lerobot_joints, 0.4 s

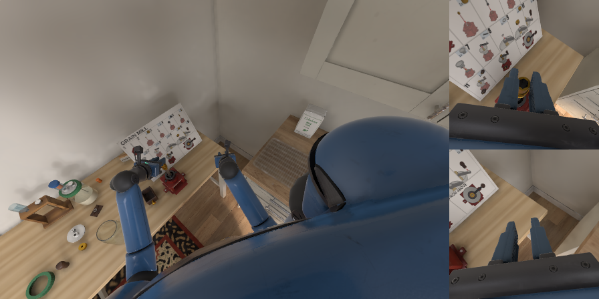R joints -4 -13 123 -21 -63 -155, 514 -271 204, 72 -26 -64, -33 -94 0, 23. L joints -11 7 112 21 -72 155, 597 19 262, 61 -47 -64, -62 -78 -2, 21. Torso joints 815. Base. Camera 110 -63 894, 51 -28 -82, -49 -87 -1
{"right_j1.pos": -4.4, "right_j2.pos": -13.5, "right_j3.pos": 123.3, "right_j4.pos": -21.0, "right_j5.pos": -63.4, "right_j6.pos": -155.2, "right_grip.pos": 25, "left_j1.pos": -11.2, "left_j2.pos": 7.0, "left_j3.pos": 111.7, "left_j4.pos": 21.4, "left_j5.pos": -72.1, "left_j6.pos": 154.8, "left_grip.pos": 22, "t1.pos": 815.1, "forward.pos": 0.0, "left.pos": 0.0, "turn_left.pos": 0.0}

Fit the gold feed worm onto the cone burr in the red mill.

{"right_j1.pos": -4.4, "right_j2.pos": -13.5, "right_j3.pos": 123.3, "right_j4.pos": -21.1, "right_j5.pos": -63.4, "right_j6.pos": -155.2, "right_grip.pos": 25, "left_j1.pos": -11.2, "left_j2.pos": 5.9, "left_j3.pos": 109.4, "left_j4.pos": 21.9, "left_j5.pos": -68.9, "left_j6.pos": 153.5, "left_grip.pos": 0, "t1.pos": 815.1, "forward.pos": -0.1, "left.pos": 0.1, "turn_left.pos": 0.0}
